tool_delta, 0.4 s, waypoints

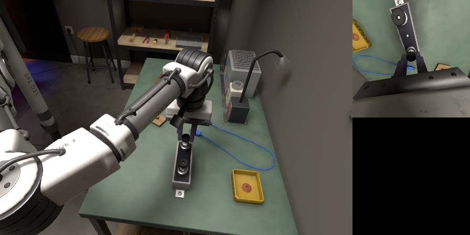R 48 448 395, 0 100 0, -99 0 15, 23. Base. Camera 1408, 3 69 72, 100 -4 0

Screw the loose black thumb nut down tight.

R501500501500499602489 B500500500
